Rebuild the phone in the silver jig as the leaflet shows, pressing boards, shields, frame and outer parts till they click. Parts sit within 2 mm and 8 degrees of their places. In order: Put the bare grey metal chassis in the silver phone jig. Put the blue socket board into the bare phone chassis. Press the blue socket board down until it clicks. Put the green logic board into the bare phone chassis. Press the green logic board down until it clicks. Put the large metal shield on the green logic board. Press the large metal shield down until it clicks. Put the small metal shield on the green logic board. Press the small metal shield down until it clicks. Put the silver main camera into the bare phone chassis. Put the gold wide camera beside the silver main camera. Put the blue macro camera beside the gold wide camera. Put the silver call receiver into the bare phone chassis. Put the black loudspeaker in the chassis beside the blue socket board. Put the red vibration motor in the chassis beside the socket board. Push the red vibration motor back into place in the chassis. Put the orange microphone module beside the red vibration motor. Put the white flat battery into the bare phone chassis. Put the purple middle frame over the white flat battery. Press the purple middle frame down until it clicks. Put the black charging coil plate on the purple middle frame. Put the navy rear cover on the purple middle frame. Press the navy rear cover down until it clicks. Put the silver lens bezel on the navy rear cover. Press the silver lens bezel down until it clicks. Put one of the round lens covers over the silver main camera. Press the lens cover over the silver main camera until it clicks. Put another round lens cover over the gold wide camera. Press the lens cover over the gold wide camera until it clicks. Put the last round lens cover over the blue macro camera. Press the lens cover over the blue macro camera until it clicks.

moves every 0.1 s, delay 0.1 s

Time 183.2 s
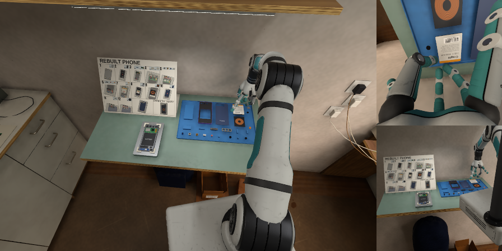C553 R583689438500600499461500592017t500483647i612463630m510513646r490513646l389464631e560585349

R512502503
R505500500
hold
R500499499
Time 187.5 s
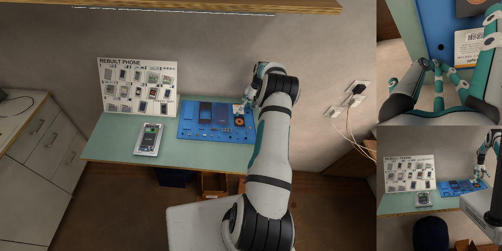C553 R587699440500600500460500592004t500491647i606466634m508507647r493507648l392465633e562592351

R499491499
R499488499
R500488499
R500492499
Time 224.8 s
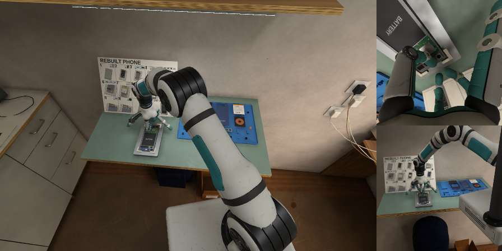C553 R448698407500600504510496599026t500479632i613464630m512518632r488517632l387464629e495577335

Rt500500501m500499501
R502500499
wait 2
R501495499t500499502
R503491499
R510488496500500500500t500499500
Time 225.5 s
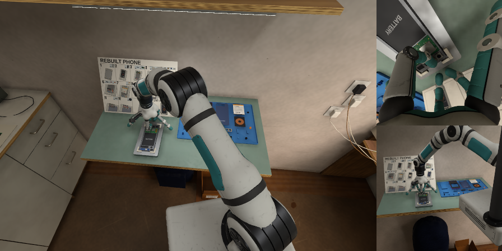C553 R448698407500600504510496599026t500479633i613464630m512517633r488517632l387464629e496576335

R520488492t500500499
R534490487499501500500
R546492483
R553494481498501500500
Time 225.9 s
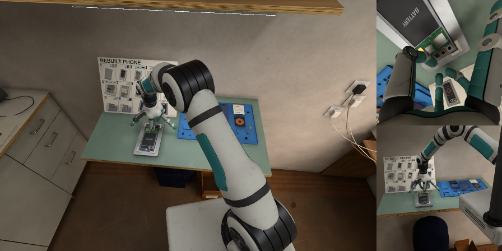C553 R459694403500600503511497599026t500479633i613464630m512517633r488517632l387464629e503566332

R554495480
R553497480498500500500
R549497481
R538498486
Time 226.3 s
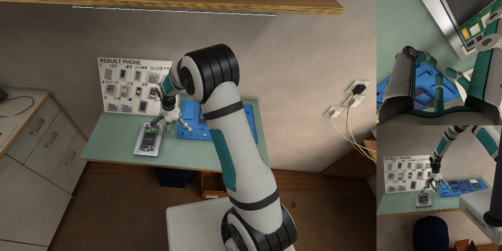C553 R481692395500600501511499599026t500479633i613464630m512517633r488517632l387464629e513557328

R525498491499501499500
R514498494
R507498497
hold
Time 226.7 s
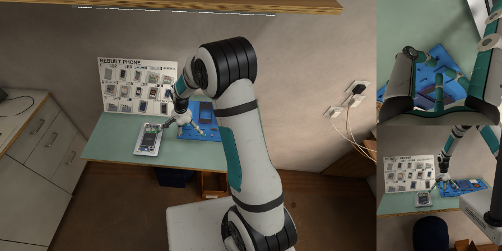C553 R490692392500600500512500599026t500479633i613464630m512517633r488517632l387464629e516554327

hold
hold
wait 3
R502503499t500503500m498497500r502497500
R502506499500499501500t500502499m498498499r501499499
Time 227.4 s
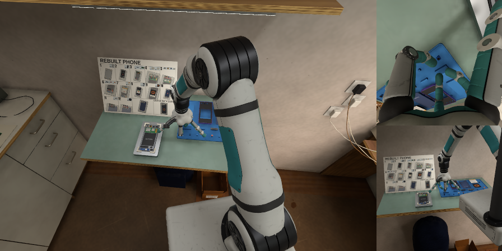C553 R491692392501600500512500599025t500480633i613464630m512516633r488517632l387464629e516555327

R501508499t500508495i498500502m495494495r504494496l502501502
R501508499500499500500t500502500i500500499m498498500r501498500l500499500
R501509499t500502499i500499500m498498499r501498499l501500500
R501508499500499500500t500506497i498501502m496494497r504495497l503501502
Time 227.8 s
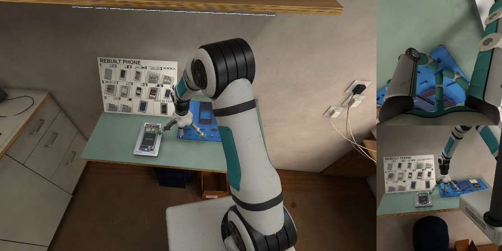C553 R491696392500600500510500599016t500484631i611464630m509513631r490513631l388463629e515557329

R501508499t500499501i501500499m500500501r500501501l500500499
R501508499t500503499i498501502m498497499r502498499l499500499
R501508499t500496504i502499498m502503503r498502503l493498494
R501506500m502503502
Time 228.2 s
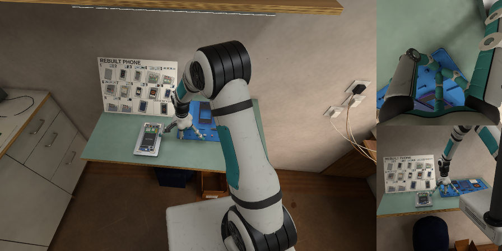C553 R491700392500600500510500600011t500486630i611464631m507510631r492511631l392465633e515559331

R502503500l496499496
R502501499l497499497
hold
Rl498499498
Rt500502500m499499500r501499500
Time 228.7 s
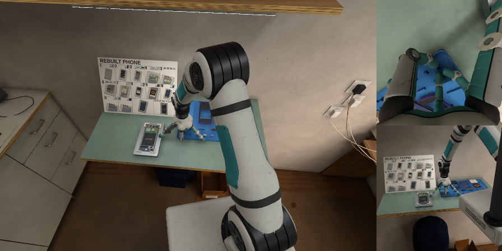C553 R491701392500600500510500600016t500484633i613463629m509513633r490513632l389464631e515560332

Rt500505500m497496500r503496500
Rt500505500
Rt500505500m497496500r503496500
Rt500505500m497496500r503496500
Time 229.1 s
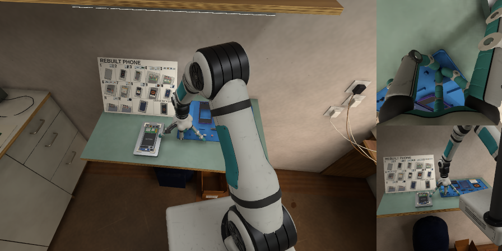C553 R491701392500600500510500600008t500488633i613463629m507510633r493509633l389464631e515559332

Rt500501499m499499499r501499499
Rt500501498i498501502m499499498l500501500
Rl501500501
Ri497501503l501500501
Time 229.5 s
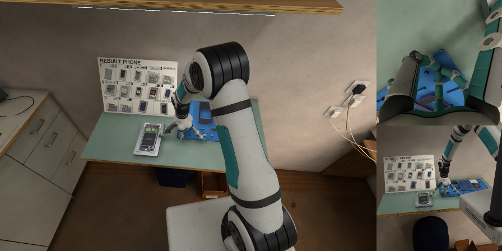C553 R491701392500600500510500600007t500489632i612464630m507509633r493509633l391464633e515559332

hold
R501499499
R501498499i497501502l501500500
R501495499
R501491499
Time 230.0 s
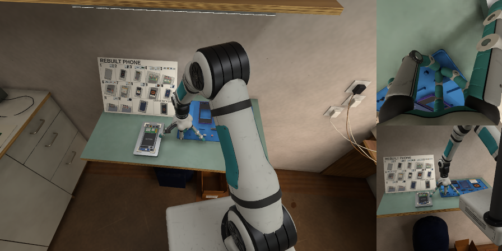C553 R491700392500600500510500600007t500489632i609465633m507509633r493509633l392465633e515559331

Ri497501503l502501502
R501496500
hold
Ri501500499
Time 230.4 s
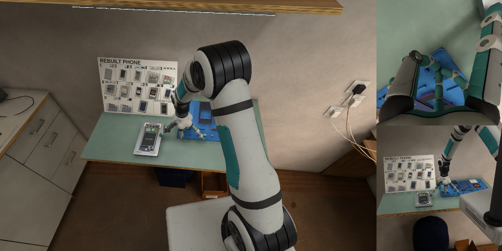C553 R491699392500600500510500600007t500489632i607465635m507509633r493509633l393465635e515558331

R500498499
R494494501
R485489503
R471487507
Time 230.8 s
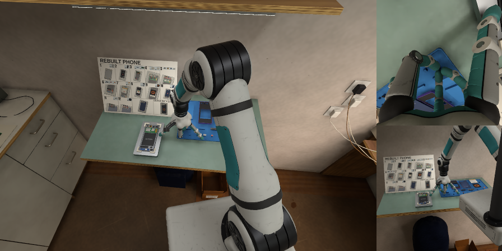C553 R487697393500600500510500600007t500489632i606466636m507509633r493509633l394465635e514558330

R459488509
R453492511
R451496511
R452502511
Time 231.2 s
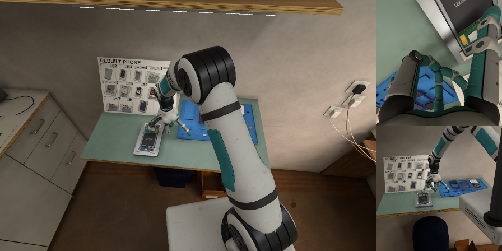C553 R468693398501600500510500600007t500489632i605466636m507509633r493509633l394465635e505563331

R456506510
R467507508
R480506505
R491503502
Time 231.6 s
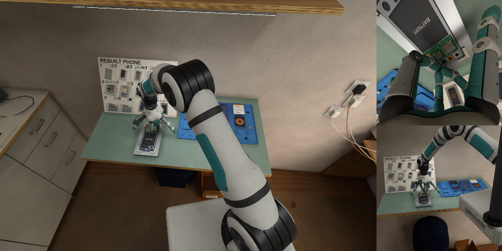C553 R453696401501600500510500600007t500489632i605466636m507509633r493509633l394465635e498572333

R496501500
hold
hold
hold
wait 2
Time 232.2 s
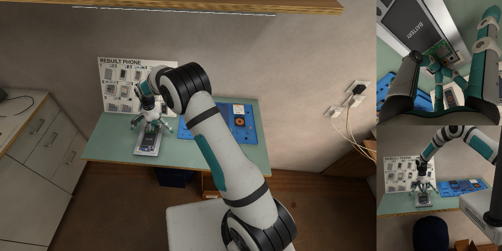C553 R452697401500600500510500600007t500489632i605466636m507509633r493509633l394465635e497573333

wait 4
R501503499
R501507500
hold
hold
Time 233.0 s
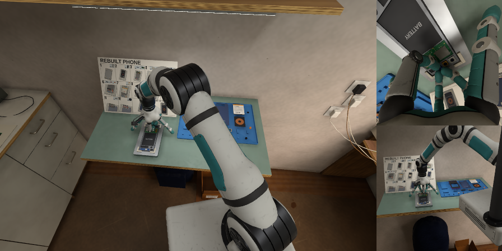C553 R452699402500600500510500600007t500489632i605466636m507509633r493509633l394465635e497574334

R501499499
hold
Ri502499498
Ri501500499m500499500
